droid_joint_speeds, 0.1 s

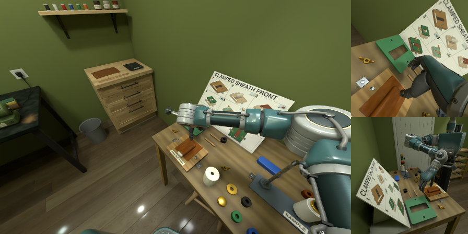R joints 94 10 -106 96 56 -87 101, 548 73 863, -2 -10 -99, 98 -21 0, 73, tips 15 2 125, 24 91 125, 6 90 125, -10 41 66, -21 39 59. Torso joints 624. Base. Camera 132 28 1351, 68 26 -68, 35 -94 0

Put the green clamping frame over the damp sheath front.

[0.05, 0.42, -0.10, -0.02, -0.08, 1.22, -1.34, 0.24, 0.000, 0.000, 0.000, 0.000, 0.000, 0.000, 0.000, 0.000, 0.000, 0.000, 0.000, 0.000, 0.000, 0.000, 0.000, 0.009, 0.000, 0.000, 0.00]
